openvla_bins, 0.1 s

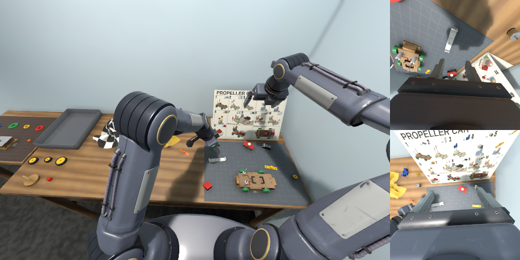R 283 -112 631, 2 31 95, 100 4 -3, 110. L 104 82 740, 40 50 77, -35 -69 63, 50. Base. Camera 728, 0 -67 -75

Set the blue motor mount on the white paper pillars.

128 128 128 128 128 128 255 115 117 140 128 121 121 117 128 128 128
